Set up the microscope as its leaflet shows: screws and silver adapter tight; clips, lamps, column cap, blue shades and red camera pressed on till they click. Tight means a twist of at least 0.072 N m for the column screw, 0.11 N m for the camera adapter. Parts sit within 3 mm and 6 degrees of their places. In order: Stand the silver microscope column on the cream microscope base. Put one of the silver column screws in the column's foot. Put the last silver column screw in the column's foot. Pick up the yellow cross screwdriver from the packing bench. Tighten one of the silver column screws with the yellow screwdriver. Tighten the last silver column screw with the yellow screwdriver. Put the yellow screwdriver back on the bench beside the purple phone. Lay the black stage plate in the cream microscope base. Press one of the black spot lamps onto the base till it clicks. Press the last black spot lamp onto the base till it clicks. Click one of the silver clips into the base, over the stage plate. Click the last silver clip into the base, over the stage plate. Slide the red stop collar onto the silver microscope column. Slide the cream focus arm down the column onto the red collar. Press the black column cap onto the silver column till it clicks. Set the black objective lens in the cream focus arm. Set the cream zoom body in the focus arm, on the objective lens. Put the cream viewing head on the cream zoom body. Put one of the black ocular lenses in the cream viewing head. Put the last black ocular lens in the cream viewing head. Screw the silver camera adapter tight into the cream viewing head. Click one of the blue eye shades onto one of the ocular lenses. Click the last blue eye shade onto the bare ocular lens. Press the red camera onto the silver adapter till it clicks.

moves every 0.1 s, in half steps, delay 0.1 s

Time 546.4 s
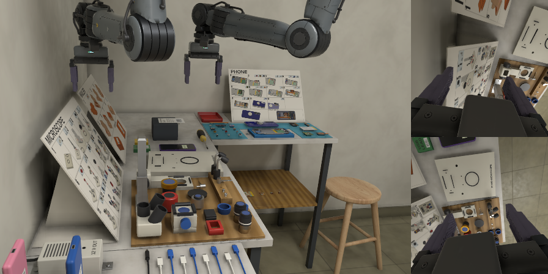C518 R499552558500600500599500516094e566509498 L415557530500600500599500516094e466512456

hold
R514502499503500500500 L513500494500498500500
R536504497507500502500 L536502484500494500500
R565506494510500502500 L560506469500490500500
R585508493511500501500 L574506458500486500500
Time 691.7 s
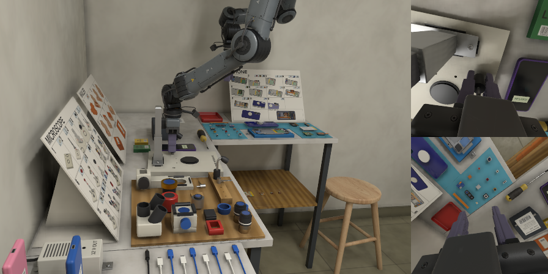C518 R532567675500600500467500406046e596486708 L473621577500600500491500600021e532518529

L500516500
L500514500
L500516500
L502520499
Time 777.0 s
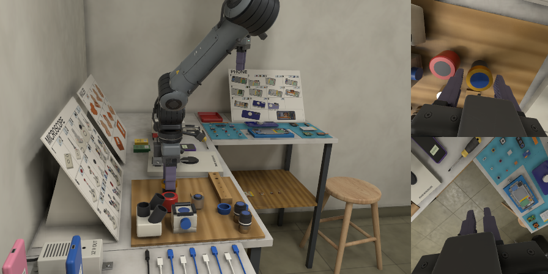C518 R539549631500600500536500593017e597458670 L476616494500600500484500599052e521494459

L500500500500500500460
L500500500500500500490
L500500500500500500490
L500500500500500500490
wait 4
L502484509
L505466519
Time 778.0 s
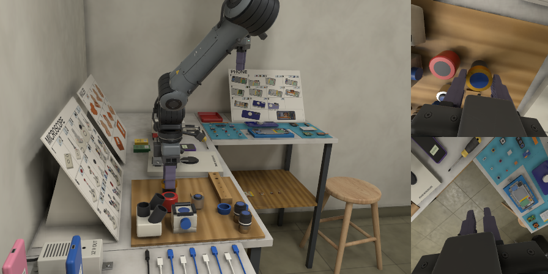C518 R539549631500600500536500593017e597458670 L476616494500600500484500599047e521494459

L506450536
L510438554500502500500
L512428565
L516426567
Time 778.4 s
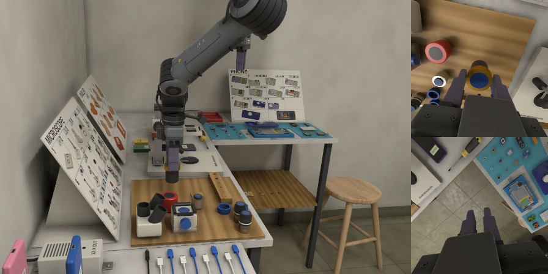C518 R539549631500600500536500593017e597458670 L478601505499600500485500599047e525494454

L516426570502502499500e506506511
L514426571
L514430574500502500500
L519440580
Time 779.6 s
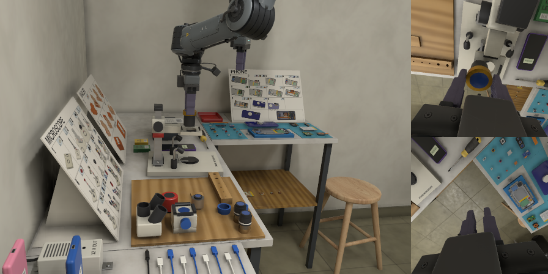C518 R539549631500600500536500593017e597458670 L490579560499600500490500600047e523497487

L504514517
hold
hold
hold
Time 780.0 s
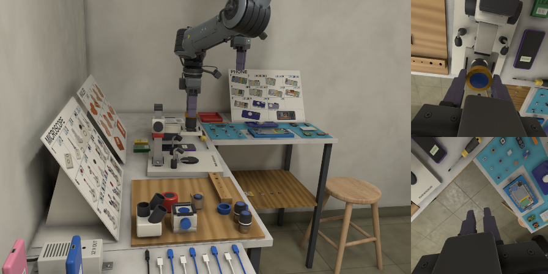C518 R539549631500600500536500593017e597458670 L490581562499600500490500600047e523497489

hold
L500506500
L500512500
L500512500
L500508500
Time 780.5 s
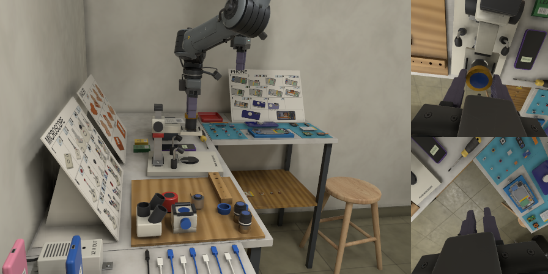C518 R539549631500600500536500593017e597458670 L490583562499600500490500600047e522496489

hold
hold
hold
L498514501
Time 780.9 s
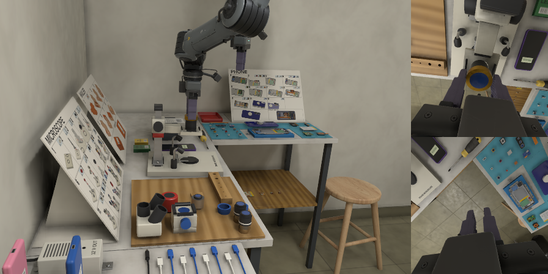C518 R539549631500600500536500593017e597458670 L490583562499600500490500600047e522496489

L498530501
L498534501
L500532500
L502524499
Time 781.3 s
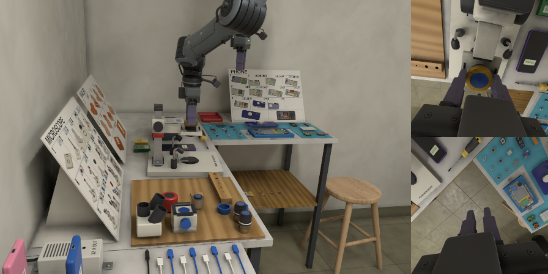C518 R539549631500600500536500593017e597458670 L490591563499600500490500600047e520495491

L500516500
hold
hold
hold
L500502500500500500510
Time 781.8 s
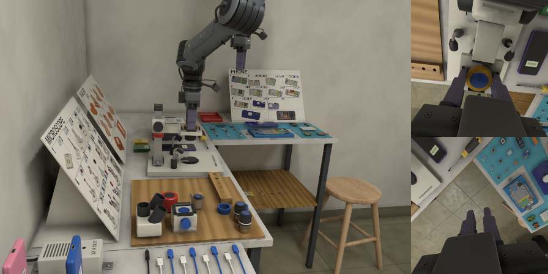C518 R539549631500600500536500593017e597458670 L490593563499600500490500600047e520495492

L500502500500500500508
hold
hold
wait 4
L502482499500500500539
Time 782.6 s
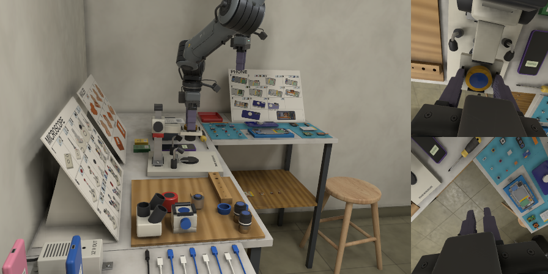C518 R539549631500600500536500593017e597458670 L490593563499600500490500600055e520495492

L502464496
L499468486e501504476
L499484470498500501500
L497492446500500503500
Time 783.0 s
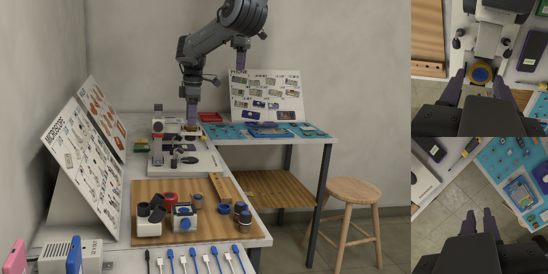C518 R539549631500600500536500593017e597458670 L490587561499600500490500600055e521496489

L498496422500498503500
L497500402499498506500
L496500397499498506500
L497502394499498506500e508486406
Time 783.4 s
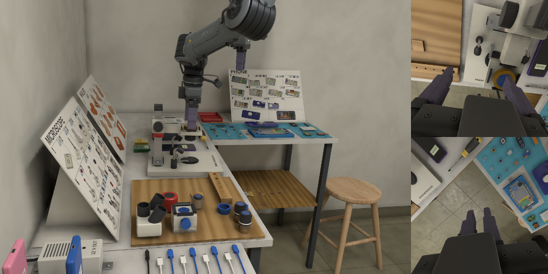C518 R539549631500600500536500593017e597458670 L490586543495600500489500599094e525497468

L495502396499498506500e504480407
L497504394499498506500e505474408
L497506394499498506500
L495514396499500506500
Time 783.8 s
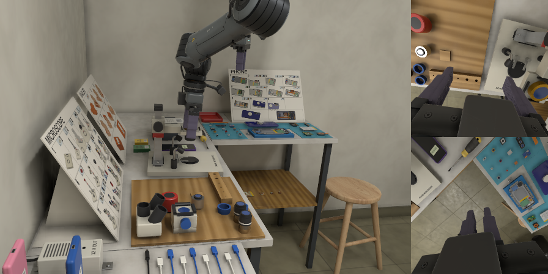C518 R539549631500600500536500593017e597457670 L489586519491600499488500599094e526491447

L495520396499498506500
L496528397498498504500
L496534400498498504500
L496538403499498506500e499466452
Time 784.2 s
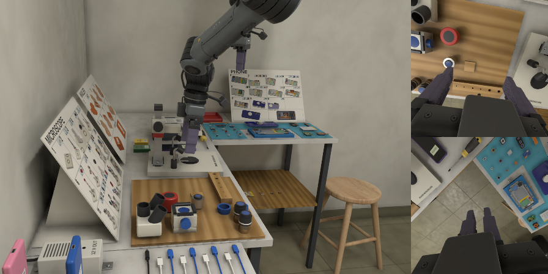C518 R539549631500600500536500593017e597457670 L488592497487599498487500599094e528484433

L497540402499498506500
L494538401499500506500
L497540404499500506500
L497540404499498506500
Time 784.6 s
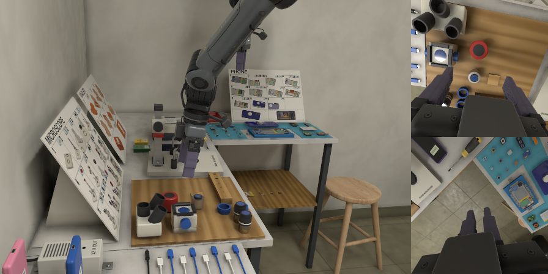C518 R539549631500600500536500593017e597458670 L488600475483599497486500599094e529478426

L498536409499498506500
L498528427
L498522450500500503500
L498512476
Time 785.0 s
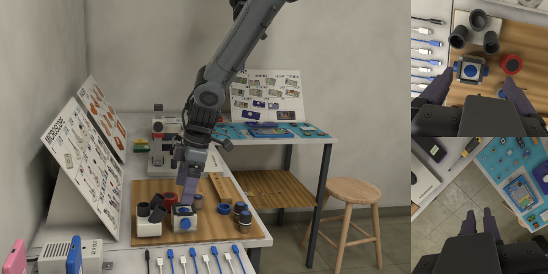C518 R539549631500600500536500593017e597458670 L487608457480598497485500599094e531477424

hold
L500500500
hold
hold
L502516499500498500500
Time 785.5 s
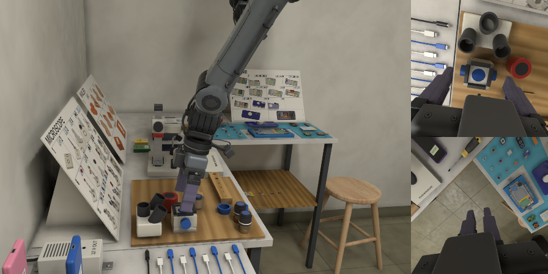C518 R539549631500600500536500593017e597458670 L487609455480598497485500599094e531477424

L503534500e497522525
L503546503500498500500e495528535
L498546501e499530540
L500542500e500528538
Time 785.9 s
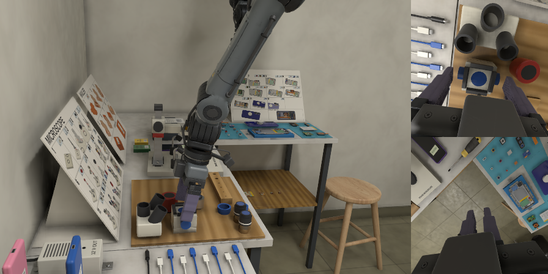C518 R539549631500600500536500593017e597458670 L487618455480598497483500599094e530483431

L502534499e499522534
L499518498
L500506500
hold
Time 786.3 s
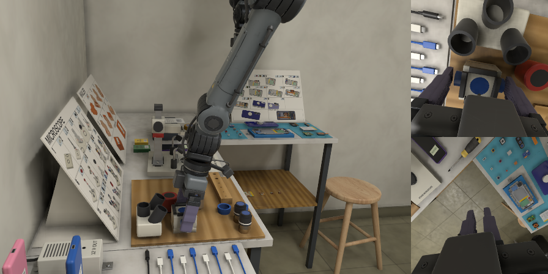C518 R539549631500600500536500593017e597458670 L488622455480598497484500599094e530486436

L500500500500500500460
L500500500500500500460
L500500500500500500460
L500500500500500500460
L500500500500500500490
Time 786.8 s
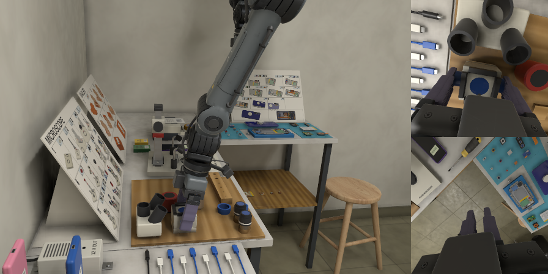C518 R539549631500600500536500593017e597458670 L488622455480598497484500599082e530486436

L500500500500500500490
L500500500500500500490
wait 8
L501480507
L500456518
L499434534
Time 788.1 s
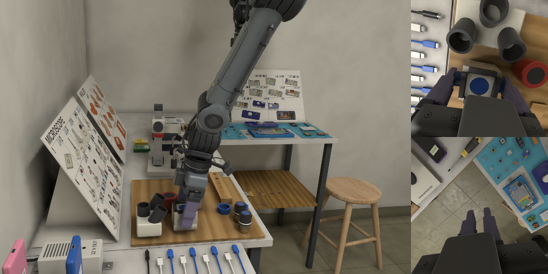C518 R539549631500600500536500593017e597458670 L488618457480598496484500599082e530484432

L501418548
L501410556501502502500
L500410557e489464465
L501412561e485472476
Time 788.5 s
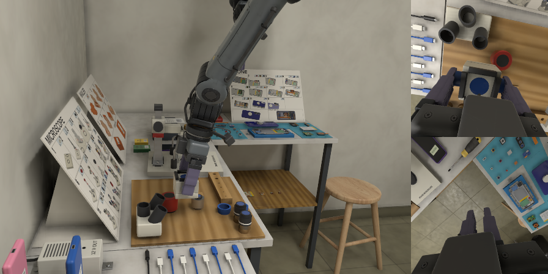C518 R539549631500600500536500593017e597458670 L488599468479598497484500599082e530475422

L500414567500502500500e489482486
L502424576e493498501
L501436587e494516518
L500456598500502500500e496534537
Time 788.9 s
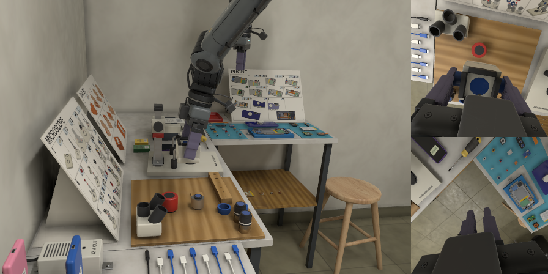C518 R539549631500600500536500593017e597458670 L488582485479598497485500599082e528475422

L502472604e497548554
L503486608500502500500
L503496608
L503498608501502502500
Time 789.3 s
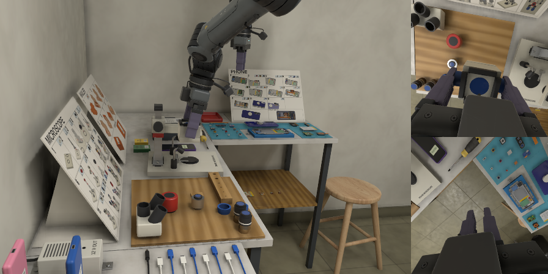C518 R539549631500600500536500593017e597458670 L489579508479598497487500599082e528486436

L503498608
L503500608501502502500
L503504608e482528589
L503506608500502500500e478522593
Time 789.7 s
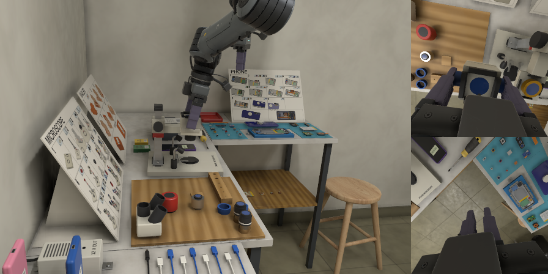C518 R539549631500600500536500593017e597458670 L489580532478598497488500599082e525494454

L503508608
L505512604500502500500
L504514597501504502500
L502510578
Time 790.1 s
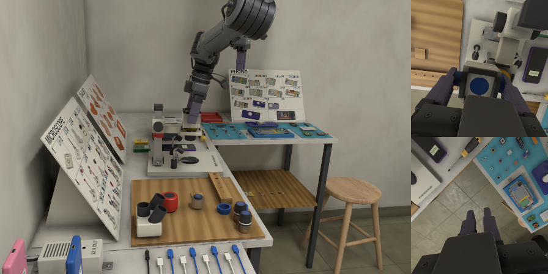C518 R539549631500600500536500593017e597458670 L490583555478597498490500599082e521497475

L501506556
L503502529500500500500
L500498510
hold
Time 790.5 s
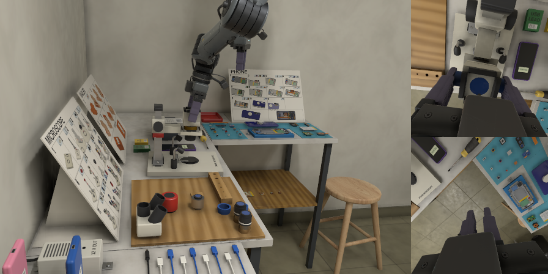C518 R539549631500600500536500593017e597458670 L490584563477597498490500600082e520496483

L499498498
hold
hold
L500504500
L500510500
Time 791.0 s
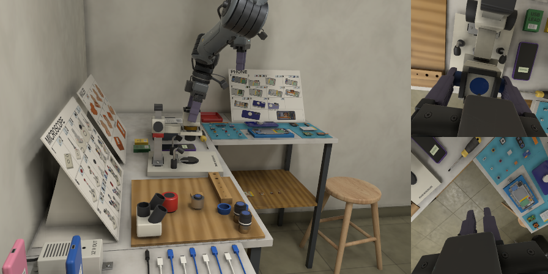C518 R539549631500600500536500593017e597458670 L490585562477597498490500600082e520496483

L500510500
L500508500
hold
hold
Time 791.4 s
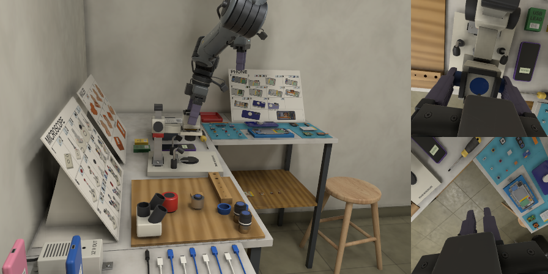C518 R539549631500600500536500593017e597458670 L490587562477597498490500600082e520496484

hold
L500502500
L500508500
L498510501
L498508501
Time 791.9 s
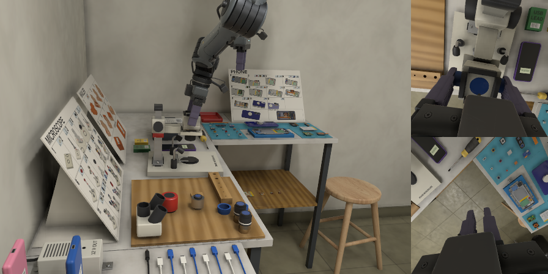C518 R539549631500600500536500593017e597458670 L490588562477597498490500600082e520496485

L501504502
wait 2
L500502500500500500510
L500502500500500500508
hold
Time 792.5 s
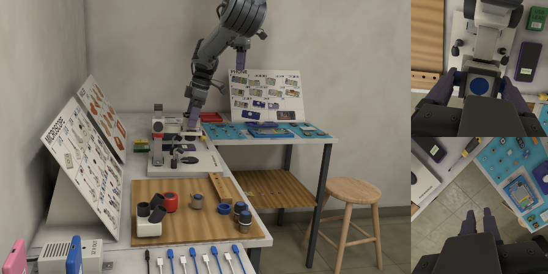C518 R539549631500600500536500593017e597458670 L490589562478597498490500600082e520496485

hold
hold
hold
hold
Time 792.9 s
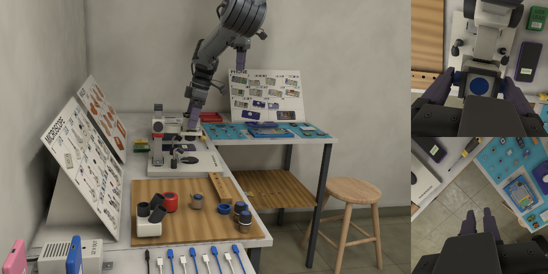C518 R539549631500600500536500593017e597458670 L490589562478597498490500600090e520496485

hold
L500474500
L502448499
L502444499
L501452494e505502483
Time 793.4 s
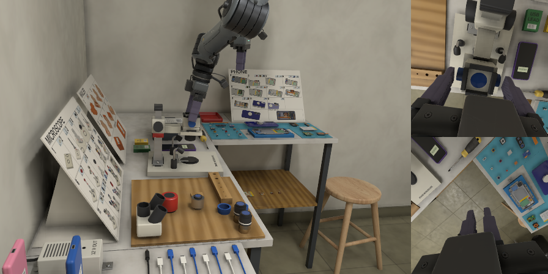C518 R539549631500600500536500593017e597458670 L490581562477597498490500600090e521497482

L495466481
L489484458
L483496429498498501500
L477500408500498503460
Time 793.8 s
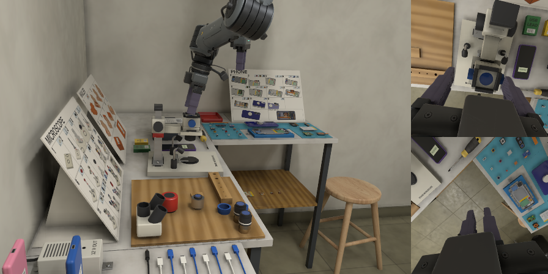C518 R539549631500600500536500593017e597458670 L488576556477597498490500600090e522497477

L472500396500498503460
L473500393500498503460e503480412
L473500393500498503500e500476415
L471502392500498503460e503472418
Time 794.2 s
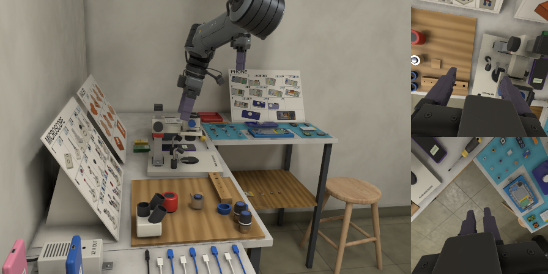C518 R539549631500600500536500593017e597458670 L483576533475597497489500599075e524494458

L473504393498498501473e504468422
L473510393498498501500e499462426
L474518395500498503500e496460431
L474524395500498503500e495460437
